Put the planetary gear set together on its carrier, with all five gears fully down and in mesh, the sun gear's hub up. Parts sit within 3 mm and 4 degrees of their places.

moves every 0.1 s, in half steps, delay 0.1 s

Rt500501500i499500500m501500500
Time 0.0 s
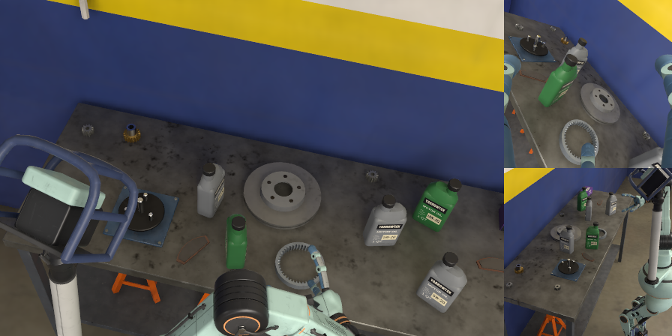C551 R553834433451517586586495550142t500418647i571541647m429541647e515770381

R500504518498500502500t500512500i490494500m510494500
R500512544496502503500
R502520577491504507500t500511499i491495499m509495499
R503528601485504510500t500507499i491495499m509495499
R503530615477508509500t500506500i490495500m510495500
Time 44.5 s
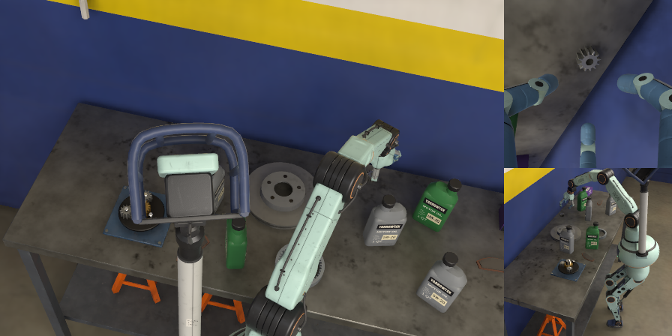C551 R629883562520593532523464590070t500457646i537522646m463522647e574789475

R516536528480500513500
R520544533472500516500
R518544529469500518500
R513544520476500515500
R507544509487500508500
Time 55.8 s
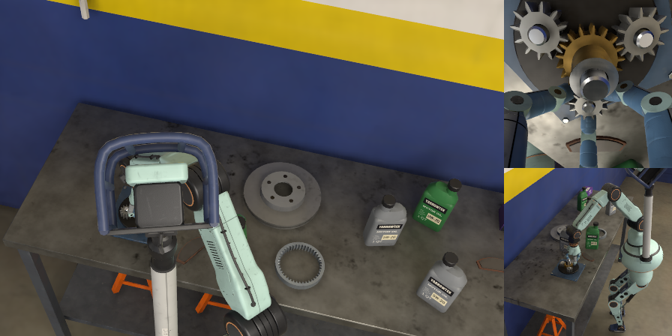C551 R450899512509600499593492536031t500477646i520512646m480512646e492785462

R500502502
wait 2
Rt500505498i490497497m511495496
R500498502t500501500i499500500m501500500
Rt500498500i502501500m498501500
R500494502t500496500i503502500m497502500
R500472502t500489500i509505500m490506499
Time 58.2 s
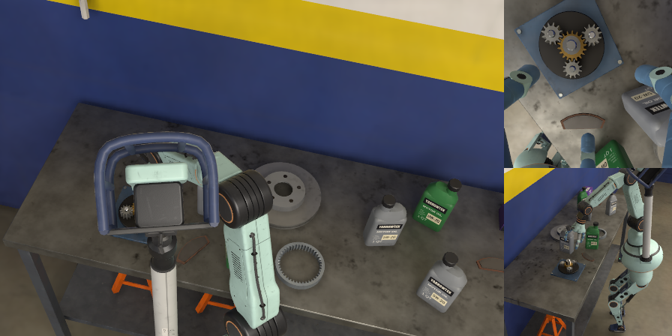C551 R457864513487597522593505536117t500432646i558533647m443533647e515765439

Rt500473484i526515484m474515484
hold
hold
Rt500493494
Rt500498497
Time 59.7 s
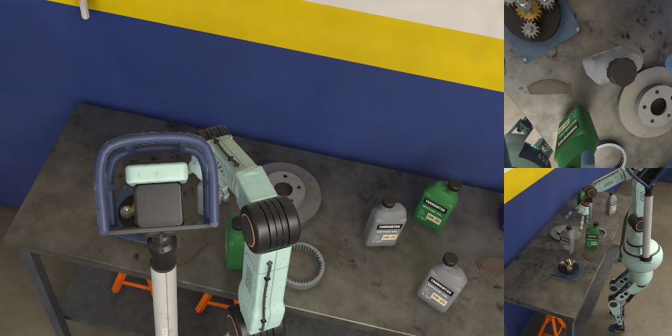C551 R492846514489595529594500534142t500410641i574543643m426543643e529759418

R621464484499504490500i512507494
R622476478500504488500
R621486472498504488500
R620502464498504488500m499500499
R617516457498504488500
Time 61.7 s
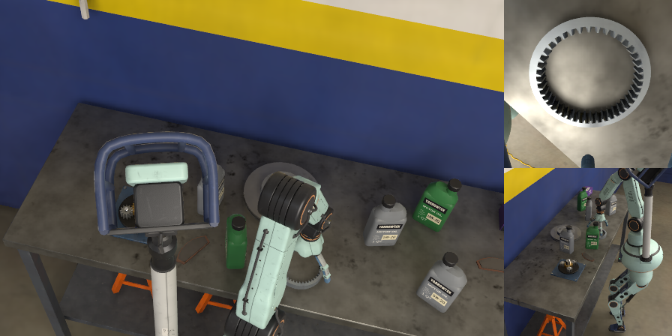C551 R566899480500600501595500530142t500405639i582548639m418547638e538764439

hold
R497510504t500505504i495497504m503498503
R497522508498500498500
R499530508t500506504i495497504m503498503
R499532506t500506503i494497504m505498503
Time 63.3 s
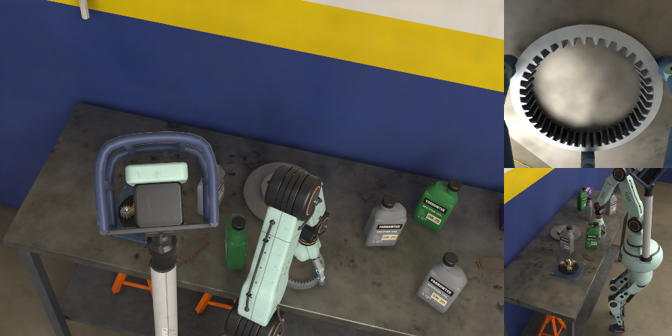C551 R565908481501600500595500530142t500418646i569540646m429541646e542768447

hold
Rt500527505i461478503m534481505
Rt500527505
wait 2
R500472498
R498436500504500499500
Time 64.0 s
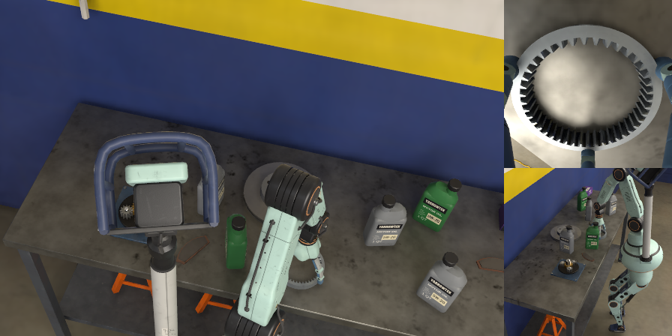C551 R565907481500600499595500530142t500420647i567539647m432540647e542768447

R496400501517498492500
R490372503528498486500
R481364510532498486500
R473372519530498490500
R467378532519496494500
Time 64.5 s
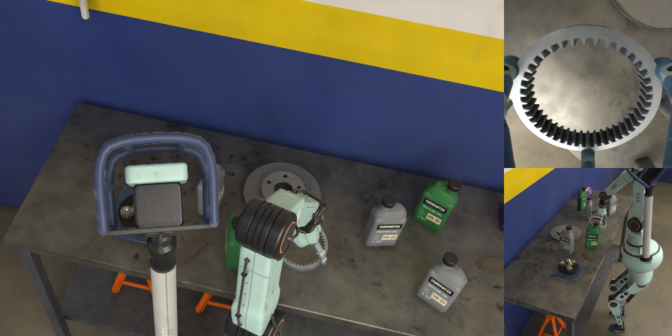C551 R563878483509597521594485530142t500420647i567539647m431539647e527759418

R458382543506496501500
R448394554501496506500
R437404562503496506500
R426414567503496506500
R415422565503496508500
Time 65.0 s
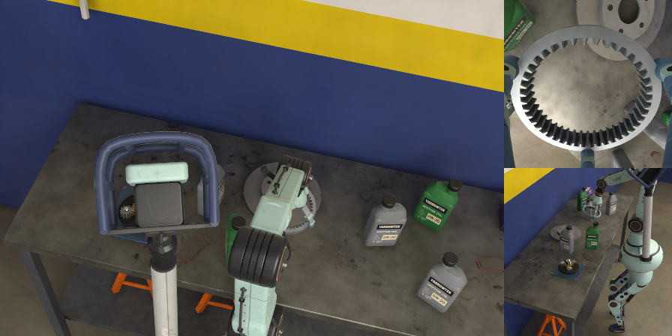C551 R549849497507596528593484532142t500420647i567539647m431539647e522759401

R403436560503494510500
R392446552503494510500i462477503m535482505
R383458543503494510500
R378470534503494510500
R373486527502494512500
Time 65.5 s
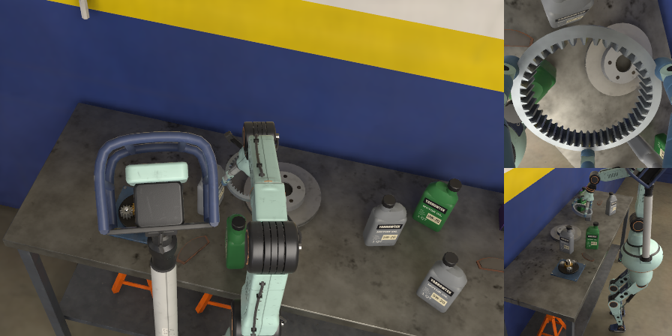C551 R520835511499596529593490536142t500420647i567539647m431539647e529758406

R372498521500494512500
R373512517500494512500
R373526517501494510500
R375540516499494510500
R381550514499494510500
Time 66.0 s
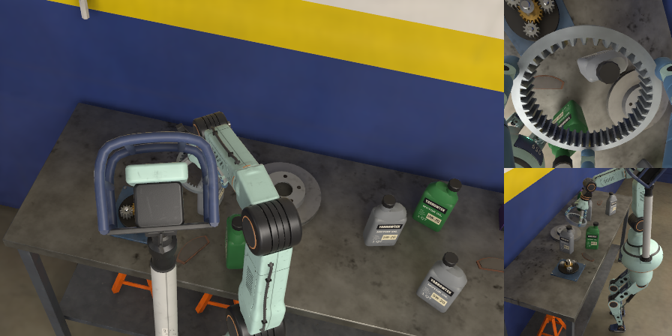C551 R486838516490595529592497540142t500420647i567539647m431540647e529759419

R387560513501494510500
R391570512499496508500
R398580511497496506500
R404588509492496501500
R414596509479496491500
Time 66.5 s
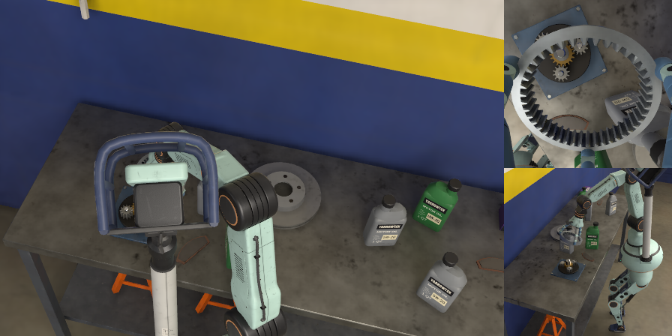C551 R456858519484595526590503543142t500420647i567539647m431540647e517763436

R426602510466496481500
R446606509466496479500
R465602505474498482500
R486576502487500490500
R498552500496500497500
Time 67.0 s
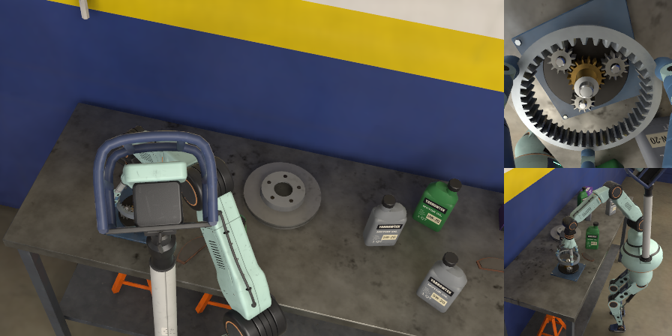C551 R441886520500600501589500545142t500420647i567539647m431540647e495782460

R502524498
Rt501527505i462477503m535483505
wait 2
R500494500
hold
R500496500
R500502500498500500500
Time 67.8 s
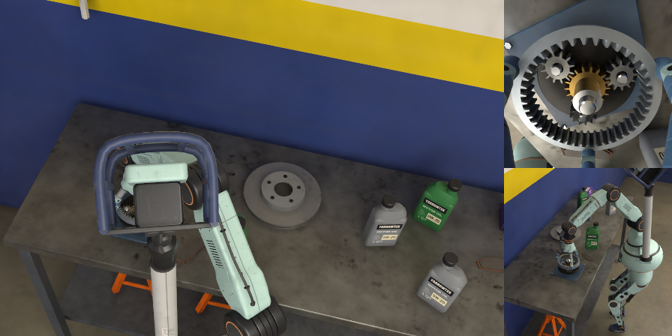C551 R441891520500600501589500545142t500420647i567539647m432540647e492785463

R500504502
R502506502498500500500t501527505m535482505
R502506500t501527505
R500506500t501527505
R500504500t501527505
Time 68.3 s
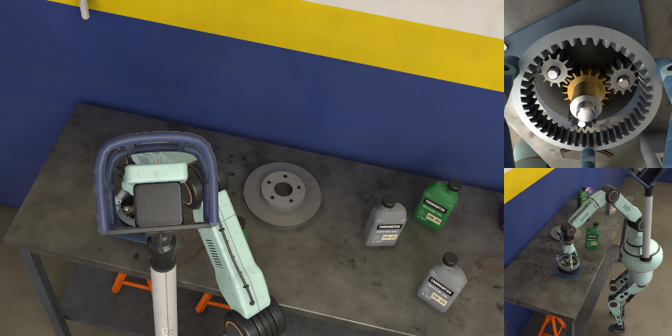C551 R442894520500600499589500545142t500420647i567539647m432540647e491787464

R500504500t501527505i461478503
R500504498t501527505
R500504498t501527505
R500504500t502526505
R500504500t502526505
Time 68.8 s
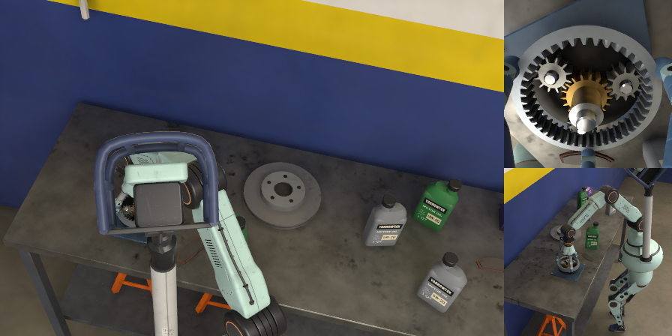C551 R441897520500600499589500545142t500420647i567539647m432540647e491788465

R500506500t502526505
R502506498t502526505
R502504498t502526505
R500504500t502526505
R500502500t502526505
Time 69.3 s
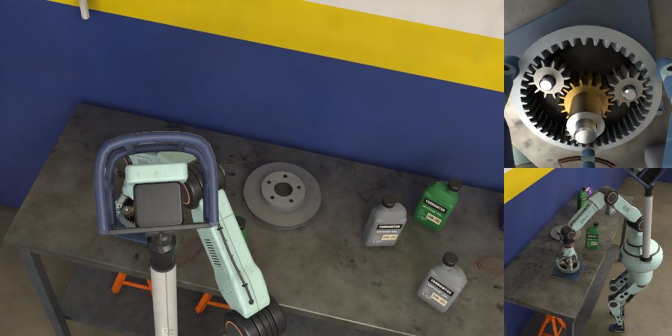C551 R441899520500600499589500545142t500420647i567539647m431540647e490789466

Rt502526505
Rt502527505
Rt502527505
Rt502526505
R500502500t501513504i480489505m517491505
Rt500499500i500500501m500500501
Rt500498500i502501500m498501500
Rt500496499i503502500m497502499
R500486498t500490495i509505495m492504495
R500458498t500486491i513507492m489506491
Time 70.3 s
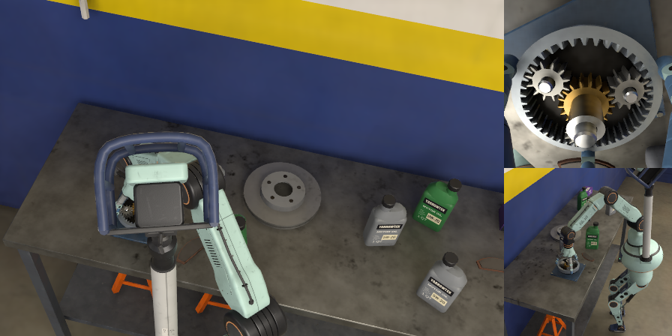C551 R441900520500600499589500545142t500417646i570541646m428542646e490790466

R501424494505500505500t500492494i509505494m492505494
R500398488518500515500m496502497
R498386482527500524500
R499390476533500527500t500501501
R499408478529500524500
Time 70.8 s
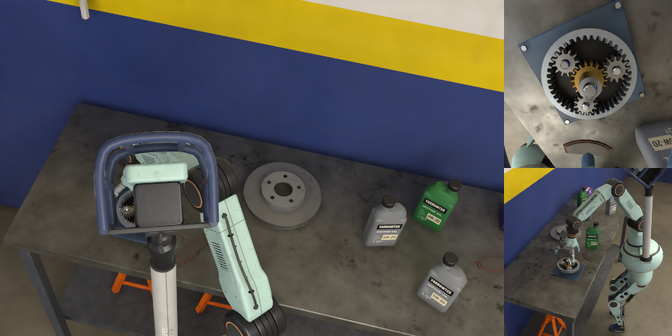C551 R441879518490599511589504545142t500406639i581547640m419547640e499776454

R498434486516500514500
R497462494507500505500
R498484500
hold
R500500500
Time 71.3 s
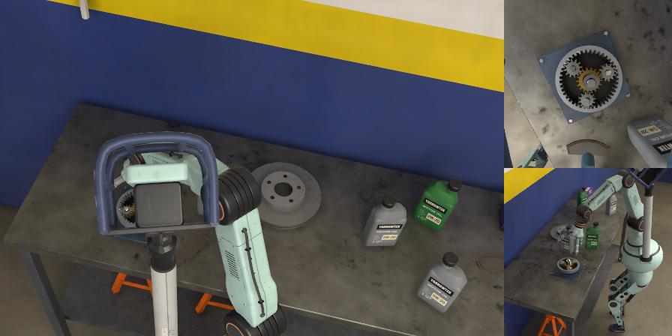C551 R440863515478594526588508546142t500407640i581547640m419546640e509767442

hold
hold
hold
hold
hold
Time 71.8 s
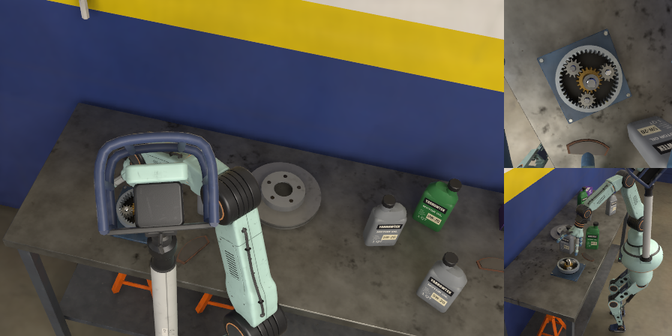C551 R440863515478594526588508546142t500407640i581547640m419546640e509767442

hold
hold
hold
hold
hold
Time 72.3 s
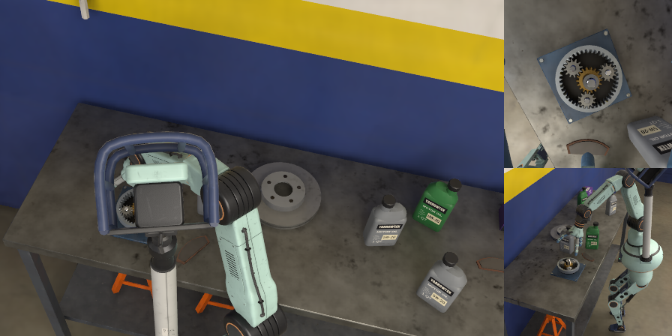C551 R440863515478594526588508546142t500407640i581547640m419546640e509767442

done
